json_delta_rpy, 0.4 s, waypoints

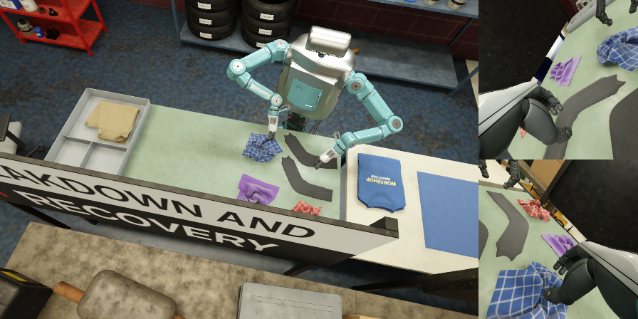R 422 -62 149, 7 2 -100, 94 34 7, 40, tips 15 19 124, 21 74 126, 4 74 125. L 446 273 142, 7 -3 -100, -89 46 -7, 36, tips 15 -22 124, 21 -73 125, 4 -74 125. Base. Camera 1355 161 1585, -42 -19 -89, -49 87 5

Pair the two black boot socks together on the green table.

{"right": {"position": {"x": 9.4, "y": 48.4, "z": -18.3}, "rotation": {"roll": 0.3, "pitch": 0.5, "yaw": 8.3}, "grip": 0.36, "thumb": {"thumb_x": 0.1, "thumb_y": 2.0, "thumb_z": 0.5}, "index": {"index_x": 0.0, "index_y": -1.6, "index_z": 0.5}, "middle": {"middle_x": 0.0, "middle_y": -2.4, "middle_z": -0.2}}, "left": {"position": {"x": 25.9, "y": 43.3, "z": -19.3}, "rotation": {"roll": 0.7, "pitch": 0.8, "yaw": -12.7}, "grip": 0.39, "thumb": {"thumb_x": -0.2, "thumb_y": 2.6, "thumb_z": 0.2}, "index": {"index_x": -0.5, "index_y": -0.5, "index_z": 0.0}, "middle": {"middle_x": -0.1, "middle_y": 0.3, "middle_z": 0.0}}, "base": {"forward": -0.3, "left": 0.0, "turn_left": 0.0}}
